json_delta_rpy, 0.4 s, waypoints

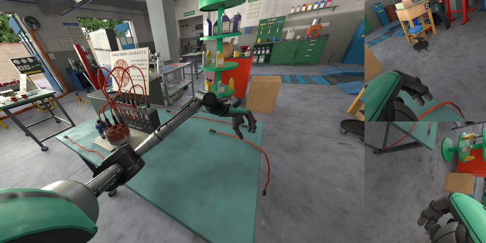R 458 -381 1148, 22 -57 -80, 67 68 -30, 24, tips 15 27 125, 24 66 125, 7 66 125, -10 41 66, -21 39 59. L 615 45 911, -6 -39 -92, -85 50 -15, 37, tips 14 -20 124, 25 -73 126, 6 -73 126, -10 -41 65, -22 -39 59. Base. Head 30 22. Camera 179 46 1234, 70 46 -54, 49 -87 -11

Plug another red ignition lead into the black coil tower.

{"right": {"position": {"x": 0.0, "y": -0.3, "z": -0.1}, "thumb": {"thumb_x": 0.1, "thumb_y": 0.1, "thumb_z": 0.0}, "index": {"index_x": 0.0, "index_y": -0.6, "index_z": 0.0}, "ring": {"ring_x": 0.0, "ring_y": 0.0, "ring_z": -0.5}, "little": {"little_x": 0.3, "little_y": -0.1, "little_z": -0.5}}, "left": {"position": {"x": 71.0, "y": -22.0, "z": -64.3}, "rotation": {"roll": 7.8, "pitch": -1.0, "yaw": 7.0}, "grip": 0.41, "thumb": {"thumb_x": 1.0, "thumb_y": 0.6, "thumb_z": -0.1}, "index": {"index_x": -0.9, "index_y": -1.7, "index_z": -0.5}, "middle": {"middle_x": 0.0, "middle_y": -1.1, "middle_z": -0.1}, "ring": {"ring_x": 0.0, "ring_y": 0.0, "ring_z": 0.1}, "little": {"little_x": 0.3, "little_y": -0.1, "little_z": 0.1}}, "base": {"forward": -0.1, "left": -0.1, "turn_left": 0.0}, "head": {"pan": -0.1, "tilt": 0.0}}
